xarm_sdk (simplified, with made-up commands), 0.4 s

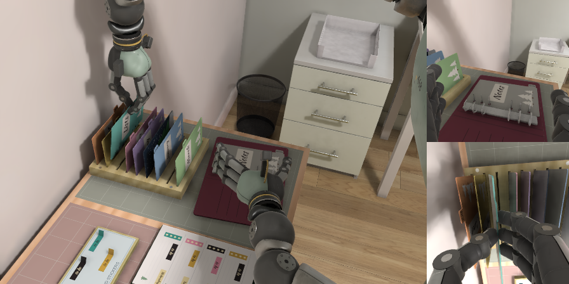R 687 -176 148, 0 -1 -100, -100 9 0, 0, tips 0 -8 144, 23 6 147, 0 7 146, -23 7 146. L 388 -97 110, 26 -95 -15, -96 -25 -8, 126, tips 0 76 145, 23 -74 147, 0 -74 147, -23 -74 147. Base. Camera 352 633 747, 13 -76 -63, -98 -21 6
right.set_servo_cartesian([686.9, -176.0, 148.2, 180.0, -0.3, -95.2])
right.set_gripper_position(0)
right.move_thumb(0.0, -7.5, 144.0)
right.move_index(23.0, 6.5, 146.5)
right.move_middle(0.0, 6.7, 145.8)
right.move_ring(-23.0, 6.6, 146.0)
left.set_servo_cartesian([387.6, -97.5, 110.3, -152.6, -80.0, -102.4])
left.set_gripper_position(850)
left.move_thumb(0.0, 75.7, 144.9)
left.move_index(23.0, -74.1, 146.5)
left.move_middle(0.0, -74.1, 146.5)
left.move_ring(-23.0, -74.1, 146.5)
base.move(0.0, 0.0, 0.0)

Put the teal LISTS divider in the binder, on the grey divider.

right.set_servo_cartesian([685.9, -175.3, 209.0, 179.8, -0.4, -95.3])
right.set_gripper_position(2)
right.move_thumb(0.0, 4.8, 137.9)
right.move_index(23.0, -0.9, 143.8)
right.move_middle(0.0, 0.3, 143.1)
right.move_ring(-23.0, 0.1, 143.3)
left.set_servo_cartesian([387.4, -97.2, 110.3, -152.6, -80.0, -102.4])
base.move(0.0, -0.1, 0.0)
